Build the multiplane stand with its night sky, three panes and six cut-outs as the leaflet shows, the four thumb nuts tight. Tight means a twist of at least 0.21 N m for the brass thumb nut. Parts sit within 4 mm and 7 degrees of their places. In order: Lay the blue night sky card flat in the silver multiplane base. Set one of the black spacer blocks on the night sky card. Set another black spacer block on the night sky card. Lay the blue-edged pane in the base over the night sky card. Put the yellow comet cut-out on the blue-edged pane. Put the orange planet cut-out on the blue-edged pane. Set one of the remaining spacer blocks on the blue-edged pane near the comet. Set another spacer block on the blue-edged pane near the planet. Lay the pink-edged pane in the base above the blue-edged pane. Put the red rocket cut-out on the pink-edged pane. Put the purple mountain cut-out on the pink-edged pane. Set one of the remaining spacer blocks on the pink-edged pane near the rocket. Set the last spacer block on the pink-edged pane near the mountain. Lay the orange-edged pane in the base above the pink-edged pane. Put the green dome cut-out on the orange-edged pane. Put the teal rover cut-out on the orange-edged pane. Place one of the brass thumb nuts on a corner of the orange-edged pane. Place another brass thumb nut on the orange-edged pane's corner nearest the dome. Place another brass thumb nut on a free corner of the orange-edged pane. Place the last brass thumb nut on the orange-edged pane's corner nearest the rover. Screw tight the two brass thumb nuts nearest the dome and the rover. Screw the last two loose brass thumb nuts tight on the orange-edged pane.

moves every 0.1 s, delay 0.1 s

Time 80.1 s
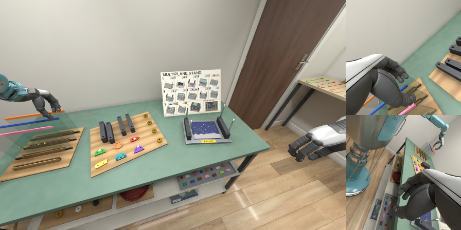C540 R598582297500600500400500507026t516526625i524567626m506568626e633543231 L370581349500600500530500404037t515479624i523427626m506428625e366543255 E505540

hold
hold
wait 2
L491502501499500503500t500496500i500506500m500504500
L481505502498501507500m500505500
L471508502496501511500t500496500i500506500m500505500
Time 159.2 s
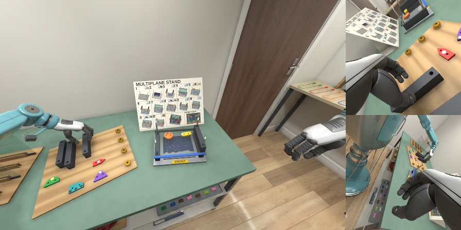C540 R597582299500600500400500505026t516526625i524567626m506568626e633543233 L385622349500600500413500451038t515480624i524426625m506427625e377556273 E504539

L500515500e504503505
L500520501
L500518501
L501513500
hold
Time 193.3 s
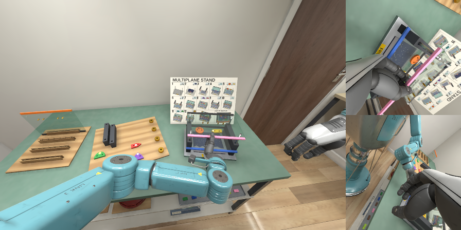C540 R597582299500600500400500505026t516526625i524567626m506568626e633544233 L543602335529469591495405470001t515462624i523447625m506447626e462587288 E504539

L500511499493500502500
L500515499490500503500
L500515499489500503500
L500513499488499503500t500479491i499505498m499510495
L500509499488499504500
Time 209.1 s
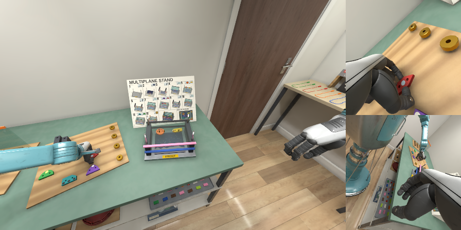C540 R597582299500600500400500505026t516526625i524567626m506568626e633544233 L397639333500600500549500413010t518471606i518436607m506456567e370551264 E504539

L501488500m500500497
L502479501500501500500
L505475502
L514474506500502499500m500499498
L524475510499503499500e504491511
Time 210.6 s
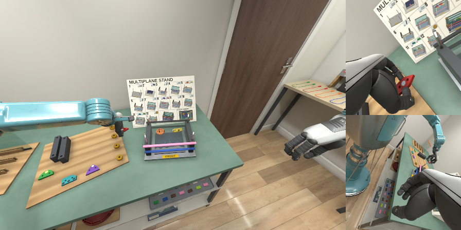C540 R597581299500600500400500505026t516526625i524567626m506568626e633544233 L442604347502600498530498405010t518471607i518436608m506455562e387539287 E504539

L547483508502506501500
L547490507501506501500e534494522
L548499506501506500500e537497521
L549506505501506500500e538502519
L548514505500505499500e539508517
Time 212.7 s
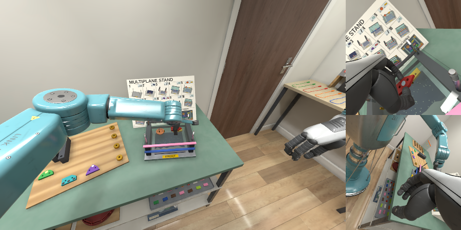C540 R597581299500600500400500505026t516526625i524567626m506568626e633544233 L504611354503600500502500400010t518471607i518436608m506455562e435545308 E504539

L499502499
L500501499
hold
L501501500
L501501501
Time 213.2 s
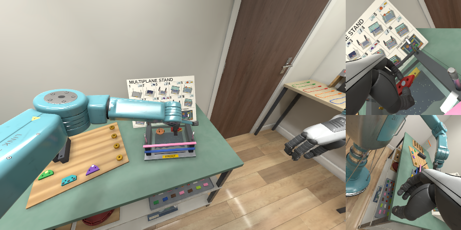C540 R597581299500600500400500505026t516526625i524567626m506568626e633544233 L504612354503600500502500400010t518471607i518436608m506455562e434546308 E504539

hold
L499501500
L499503500
L500504500
L501505500
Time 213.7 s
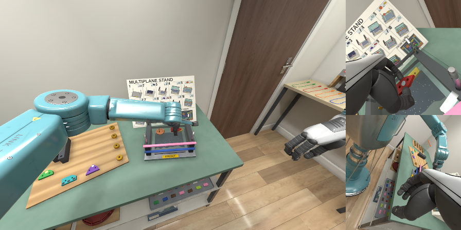C540 R597581299500600500400500505026t516526625i524567626m506568626e633544233 L503613354503600500502500400010t518471607i518436608m506455562e434546308 E504539

L500504500
L500502500
L500501500
hold
hold
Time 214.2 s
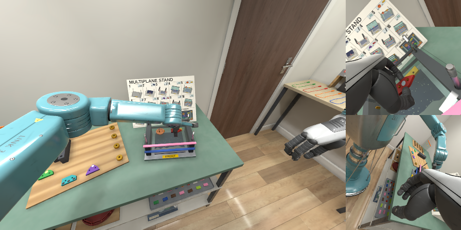C540 R597581299500600500400500505026t516526625i524567626m506568626e633544233 L504614354503600500502500400010t518471607i518436608m506455562e435547307 E504539

Li501506497
hold
L500501499
hold
hold
hold
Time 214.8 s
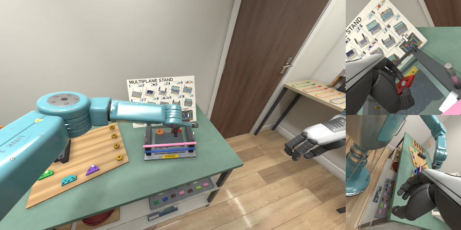C540 R597581299500600500400500505026t516526625i524567626m506568626e633544233 L504614354503600500502500400011t517471607i518436608m506455562e435547308 E504539

Lt500498499i501503499
Lt499500500i500501500
Lt500501500i500499500
Lt500502500i500498500
Lt500503500i500497500
Lt500503500i500497500
Lt499505500i499496500
Li499496500
Lt500504500i499496500
Lt500502500
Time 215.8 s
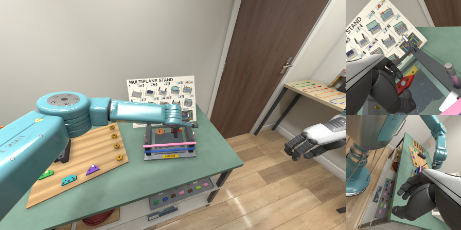C540 R597581299500600500400500505026t516526625i524567626m506568626e633544233 L504615354503600500502500400019t517477606i517431607m506455562e435547307 E504539

hold
Lm500501512
L500493500t500497500i500503500m500501511
L500480500t500494499i501505499m500500505e498485500
L497467500t500494499i501506499m500500497
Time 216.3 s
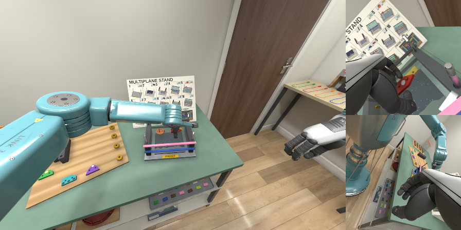C540 R597581299500600500400500505026t516526625i524567626m506568626e633544233 L504614354503600500502500400020t517478606i517429607m506457571e435547307 E504539

L491461498500499500500t500495499m500500497
L480465495499497500500t500502501i499497501m500500504
L466475492499495501500
L455484490499493501500e461487491
L449489488499492501500e459488488
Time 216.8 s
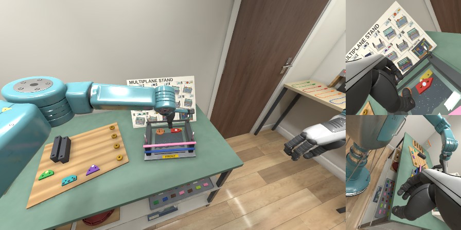C540 R597582299500600500400500505026t516526625i524567626m506568626e633544233 L495597352502600500506500400015t517474606i517432607m506457573e425537306 E504539

L448494488499492501500e457494485
L450499490499493501500e459497483
L450505493499493501500e463501482
L451511495499492501500e467505482
L456516496500493500500e470508482
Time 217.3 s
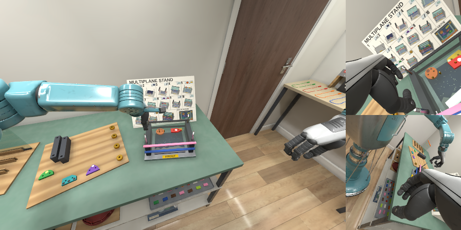C540 R597582299500600500400500505026t516526625i524567626m506568626e633544233 L467595347501600499520499402017t517476607i517430607m506456574e403534298 E504539

L464518498500494500500
L472516499500496501500
L479512499500497501500
L487508499501498500500
L495504500
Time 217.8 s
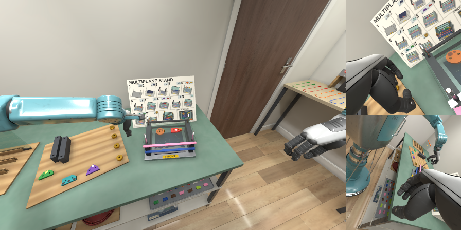C540 R597582299500600500400500505026t516526625i524567626m506568626e633544233 L449602346501600499530499405017t517476607i517430607m506456574e391538291 E504539

hold
hold
hold
Lt500501501i500498503m500500501
Lt501506508i500491511m499499510
Lt502516516i502479517m498487534
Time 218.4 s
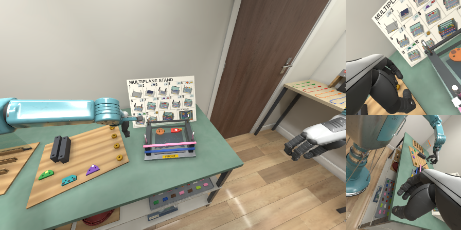C540 R597582299500600500400500505026t516526625i524567626m506568626e633544233 L448603346501600500530500405018t517476607i517430608m506456574e390539290 E504539

Lt500527516i506470513m499457547
Lt499526509i506478506m501443538
Lt499520501i505491500m502451516
Lt498509499i502495499m502479502
Lt498505499m501491499
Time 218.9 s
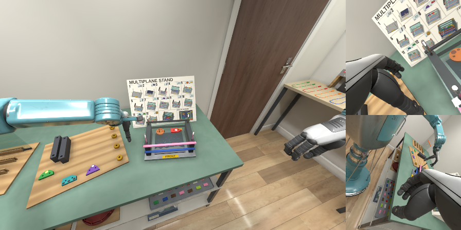C540 R597582299500600500400500505026t516526625i524567626m506568626e633544233 L448603346501600500530500405092t517507625i523398625m506403627e390539290 E504539

Lm500496499
hold
L499500500t500499500i500504501m500501500
L495503497500499500500t500494501i500510501m500507500
L489506492500498500500t500489501i500515501m500512500
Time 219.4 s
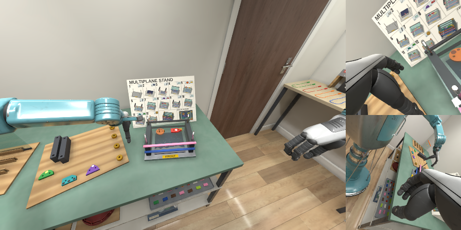C540 R597582299500600500400500505026t516526625i524567626m506568626e633544233 L448603346501600500530500405096t515512623i523395624m506394625e390539290 E504539

L484510488500497500500t500485501i500512500m500512500
L479512485499496500500t499487500i500511500m500512500
L476514483499496501500t499488500i500512500m500512500
L474516481500496501500t500487500i500512500m500512500
L474516481500495500500t500489500i500504500m500511500e482505479
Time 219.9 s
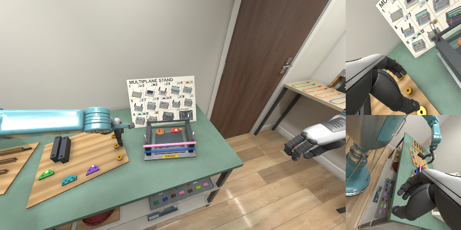C540 R597582299500600500400500505026t516526625i524567626m506568626e633544233 L438609339501600499536499407064t515493624i523416626m506413625e383542284 E504539

L474516481500495500500t500496500i500504500m500505500e485503480
L473515481500495500500t500497500m500504500
L473516480500496500500t500499500m500501500
L473516480500496500500t500501500
L473516481500495501500t500499500
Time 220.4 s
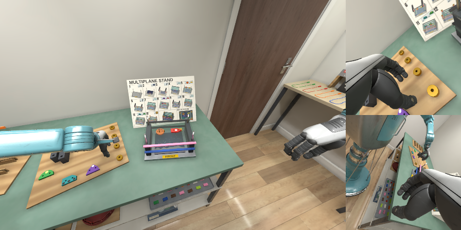C540 R597582299500600500400500505026t516526625i524567626m506568626e633544233 L424618329501600500544500410045t515484624i523424626m506423625e374545272 E504539

L475515482500495501500m500501500
L476514483500496500500
L479512485500497500500
L483510488500497500500
L490507492
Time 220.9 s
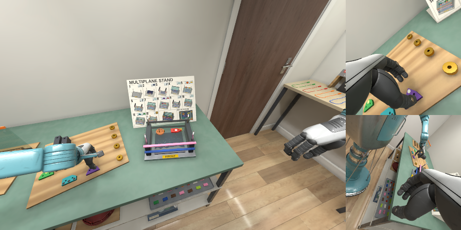C540 R597582299500600500400500505026t516526625i524567626m506568626e633544233 L410625320500600500551500414044t515483624i523424626m506424625e368547259 E504539

hold
hold
L500509500
L500518500
L500519500
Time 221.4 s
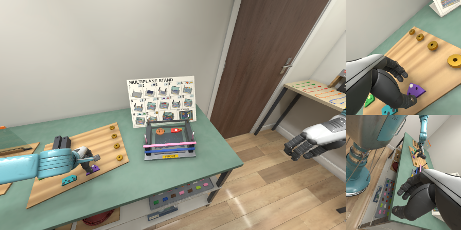C540 R597582299500600500400500505026t516526625i524567626m506568626e633544233 L408628318500600500552500415044t515483624i523424626m506424625e367548257 E504539

L500514500
L500507500
hold
Li501500500
Lm500499500
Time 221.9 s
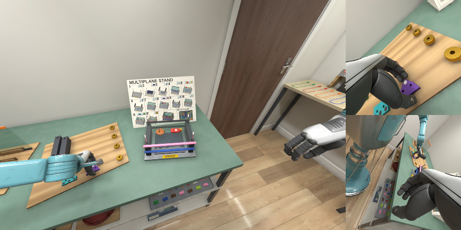C540 R597582299500600500400500505026t516526625i524567626m506568626e633544233 L408634318500600500552500415044t515483624i523424625m506424625e368550259 E504539

Lt500497500i500503500m500503500
Lt500495500i500505500m500505500
Li500505500
Lt500495500i500506500m500505500
Lt500495500i500506500m500505500
Lt500494500i500506500m500505500
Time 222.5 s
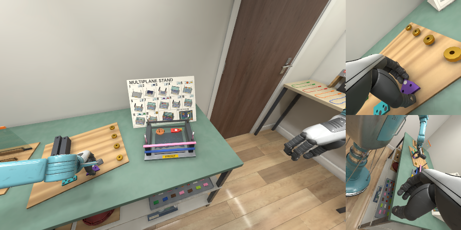C540 R597582299500600500400500505026t516526625i524567626m506568626e633544233 L408634318500600500552500415036t515481625i524430626m506430625e368550259 E504539

Li500506500m500505500
Lt501499500i500506500m501500500
Lt501495499i499502499m500501499
Lt501492499i499502499m500502499
hold
Lt501491498i500503499m500503499
